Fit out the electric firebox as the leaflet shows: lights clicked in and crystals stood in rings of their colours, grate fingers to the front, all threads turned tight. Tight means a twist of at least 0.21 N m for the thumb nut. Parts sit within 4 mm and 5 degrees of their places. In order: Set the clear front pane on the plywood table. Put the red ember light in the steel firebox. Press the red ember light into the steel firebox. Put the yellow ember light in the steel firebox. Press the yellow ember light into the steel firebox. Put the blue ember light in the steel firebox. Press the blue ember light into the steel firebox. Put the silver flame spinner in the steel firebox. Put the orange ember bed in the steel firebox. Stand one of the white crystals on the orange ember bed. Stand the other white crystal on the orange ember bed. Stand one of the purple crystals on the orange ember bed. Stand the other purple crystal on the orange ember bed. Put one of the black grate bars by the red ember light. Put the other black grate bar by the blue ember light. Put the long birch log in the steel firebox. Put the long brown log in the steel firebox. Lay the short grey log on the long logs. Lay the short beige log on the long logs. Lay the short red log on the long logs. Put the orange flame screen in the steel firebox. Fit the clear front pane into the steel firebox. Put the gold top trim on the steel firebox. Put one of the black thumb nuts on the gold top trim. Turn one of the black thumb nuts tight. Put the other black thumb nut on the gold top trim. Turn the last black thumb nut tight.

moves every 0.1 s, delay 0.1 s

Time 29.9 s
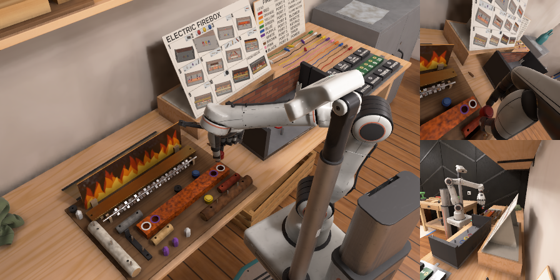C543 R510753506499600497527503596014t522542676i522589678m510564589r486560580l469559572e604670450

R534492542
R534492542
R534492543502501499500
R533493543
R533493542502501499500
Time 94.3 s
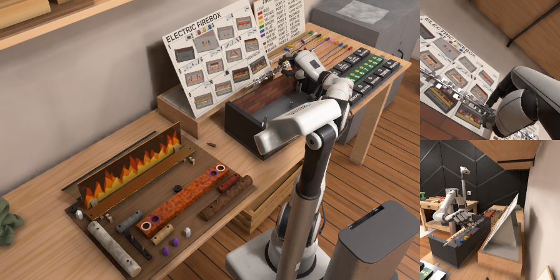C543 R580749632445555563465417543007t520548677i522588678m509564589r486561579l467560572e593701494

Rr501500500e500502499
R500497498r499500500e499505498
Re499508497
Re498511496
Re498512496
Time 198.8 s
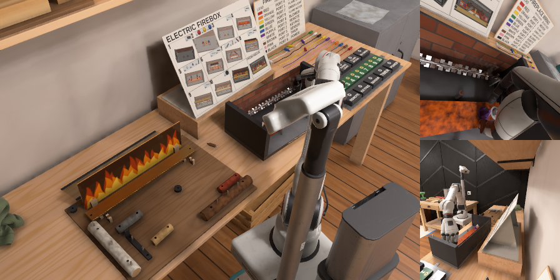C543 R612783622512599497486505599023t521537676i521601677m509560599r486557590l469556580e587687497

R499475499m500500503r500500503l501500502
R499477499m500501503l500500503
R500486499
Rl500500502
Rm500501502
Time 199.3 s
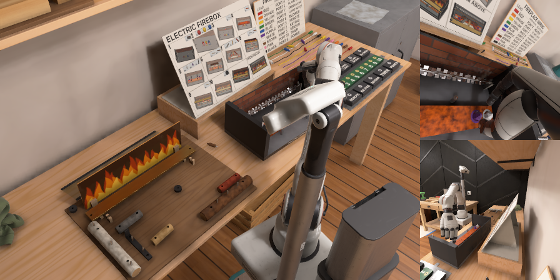C543 R612773622512599497486505599020t521537676i522596678m509560604r486557594l469556584e586685495

hold
Rm500501501
hold
R499498497
hold
R499498498
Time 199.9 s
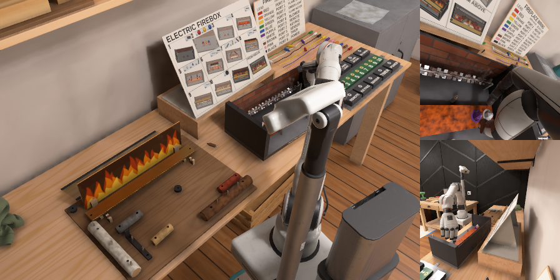C543 R612773621512599497486505599020t521537676i522596678m509561605r486557594l469556585e586685495

hold
hold
R499483498t500496500i499504499
R497466497t500490500i499509499
R491453493t500485500i499515500
R483453488500499501500t500483500i500517500
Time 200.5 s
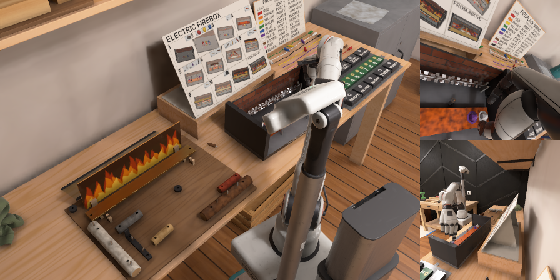C543 R611764621512599497486505599030t521531676i521602678m509562606r486557594l469556585e585684493

R472457482500498502500t500483500i500517500
R464467476500497502500t500482500i500517500
R458480471499496502500i500513500
R456490470499496502500
R454497469499496503500
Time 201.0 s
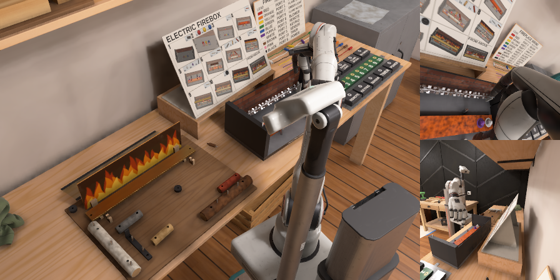C543 R594747609510600498481504598067t521506676i521628678m509562606r486557594l469556585e579676480

R454500469498496503500
R454502470498496503500
R454502470499496503500
R454502469499496504500
R455502468498496504500
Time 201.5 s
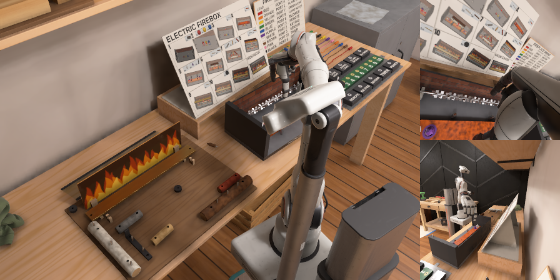C543 R568747593505600498474503596069t521505676i521629678m509562606r486557594l469556585e573670463

R457503467498495503500
R457503466499495503500
R457503465499496504500
R458502464498496504500
R459502464498496503500
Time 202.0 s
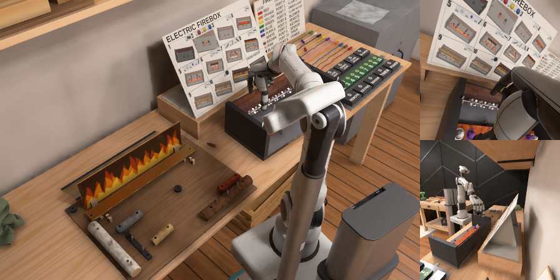C543 R544749574501600498466502594069t521505676i521629678m509562606r486557594l469556585e571668447

R461502463498496503500
R461503462498496503500
R461503461499496503500
R463502462499495503500
R463502461498495504500
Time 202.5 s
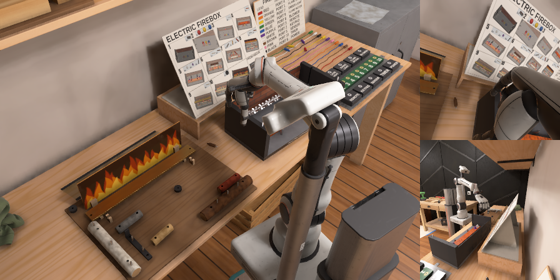C543 R523750553497600497459502591069t521505676i521629678m509562606r486557594l469556585e575669432

R462502461498496504500
R463502461498496503500
R463502461498496503500
R462502460498496503500
R462503460497496503500
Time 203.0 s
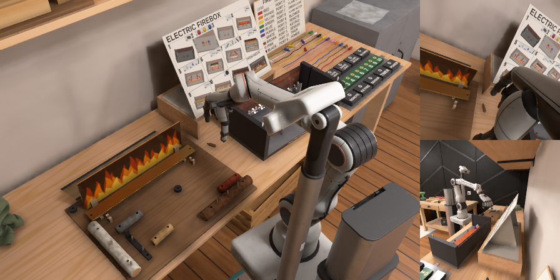C543 R502751532493600495452501588069t521505676i521629678m509562606r486557594l469556585e584671425

R462503460497495504500
R463503460498495504500
R464502459498496503500
R466502458497496503500
R467502457497496503500
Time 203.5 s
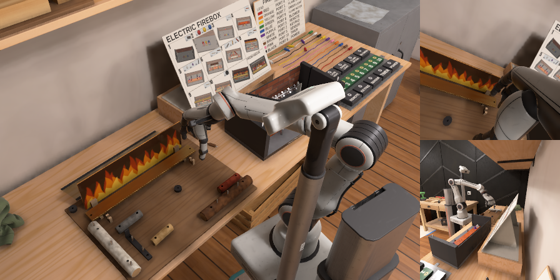C543 R482753509489599492446501584069t521505676i521629678m509562606r486557594l469556585e592672428

R468502457498496503500
R468502455498495503500
R470502456497495503500
R470503455497496503500
R471503455497496503500
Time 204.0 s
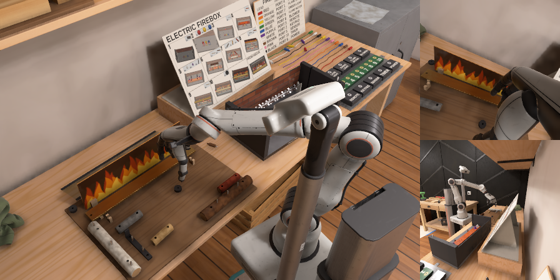C543 R465754485486598489439501580069t521505676i521629678m509562606r486557594l469556585e594671436

R472502454497496503500
R472502454497496503500
R472503454497496503500
R472507455497495503500
R473512457498495503500
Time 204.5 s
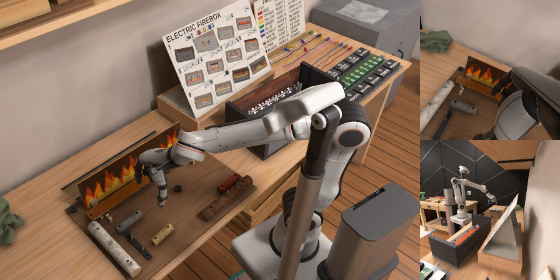C543 R449756459483597485434500575069t521505676i521629678m509562606r486557594l469556585e587669443

R475521459498496503500
R477529463497497502500
R483536474497498502500
R490540484498498502500
R496537492
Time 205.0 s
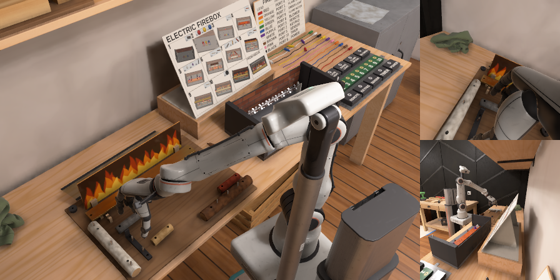C543 R437771440482597481430500571069t521505676i521629678m509562606r486557594l469556585e571668444

R499528498
R501515501
R501505501
hold
hold
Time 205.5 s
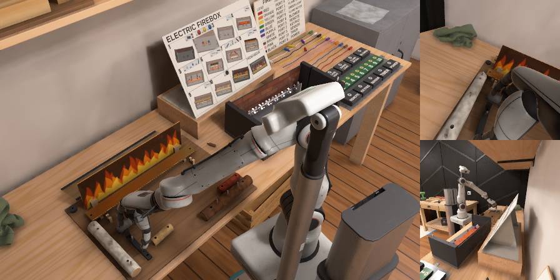C543 R436781438481596480429500571069t521505676i521629678m509562606r486557594l469556585e564668443

hold
hold
R501500502
R502500503
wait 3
R502508500
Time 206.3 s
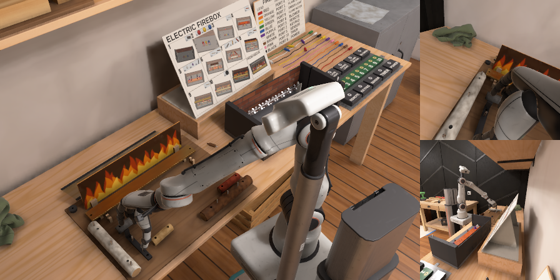C543 R436781439481596480429500571069t521505676i521629678m509562606r486557594l469556585e564668443

R503516501
R503518501499499500500
R502513501
R501510501
R501510501
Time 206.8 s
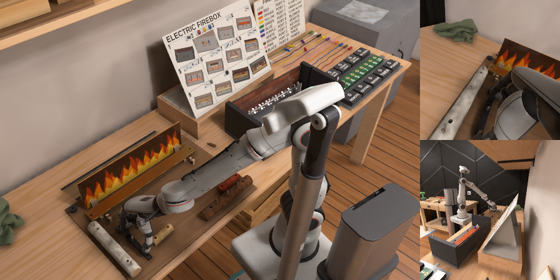C543 R437788439481596479429501570069t521505676i521629678m509562606r486557594l469556585e561669443

hold
hold
R501499500
hold
hold
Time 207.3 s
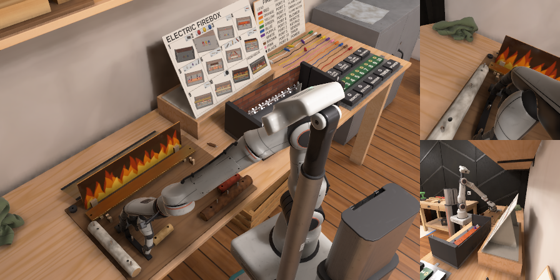C543 R437791439481596479429501570069t521505676i521629678m509562606r486557594l469556585e559669442

Rt500505500i500496500
Rt500507500i500494500
Ri500494500
Rt500506500i500494500
Rt500503500i500497500
Rt501509500i501491500m500500497r500500497l501500497
Rt501515500i501485500m500499495r500500496l501501496
Rt501517500i501483500r500500496
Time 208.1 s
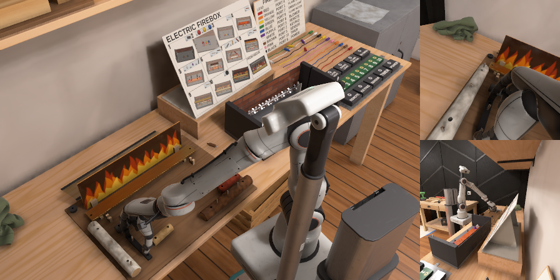C543 R437791439481596479429501570060t521511676i521623678m509562604r486557593l470556583e559669442

R501498501t501519499i501481499m500500495r500500496l501501496
R501492501m500500495r500500496
R501485501r500500496l501501497
R502476501500501500500m500500496r500501496l500501497
R504468503500502500500m500500496r500501496l500501497
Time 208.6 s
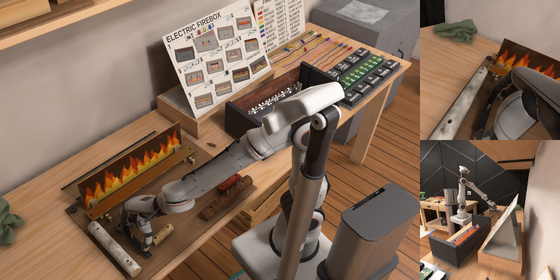C543 R437787439481596479429501570059t521512677i521622678m509561596r486557586l470558578e561669443

R509460509500506500500
R515456515500510500500m500501496r499501496l500501497
R521461520500513500500
R525469525500516499500
R528478527500518499500t500518499m500502498r500502498l500500499
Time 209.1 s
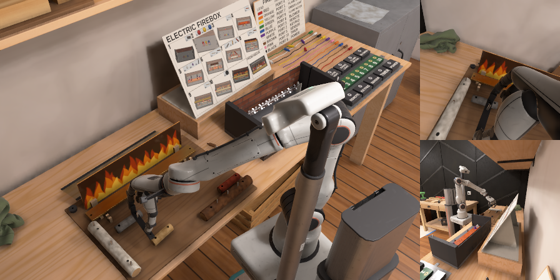C543 R445766447477596483442500582059t521512677i521622678m509562591r486559581l469559573e576668445

R527486527500518499500
R527491528501518499500
R528493528501519499500
R527493527500519499500
R528493527500519499500
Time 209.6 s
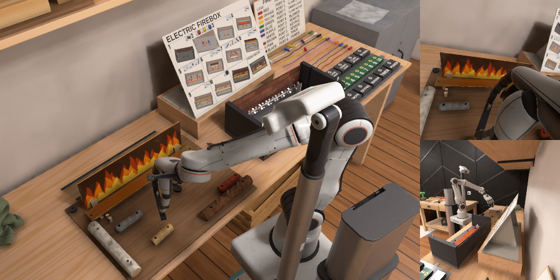C543 R459760462472596491473501596060t521512677i521622678m509564589r486560580l469559573e588669446

R528494527501518499500
R527494528501518498500
R527493528500519498500
R527493527501519499500
R527493527501519499500
